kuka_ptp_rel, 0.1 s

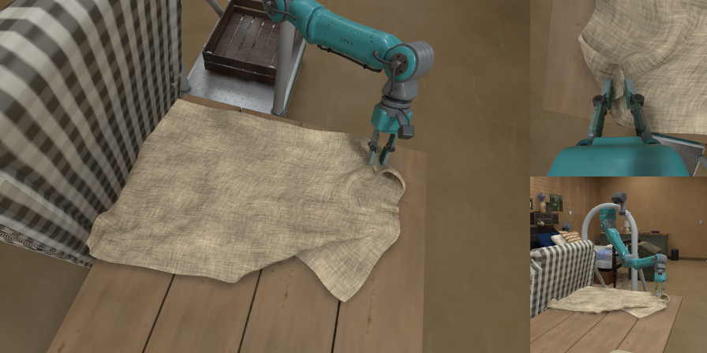R joints -53 46 60 -17 -84 -143, 853 614 839, 45 11 -89, 24 -97 0, 19. Camera 1294 416 1463, -44 -9 -89, -27 96 4

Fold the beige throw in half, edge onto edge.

PTP_REL {A1 -0.20, A2 0.25, A3 -0.46, A4 -0.19, A5 0.24, A6 0.32}
GRIP(11.6)
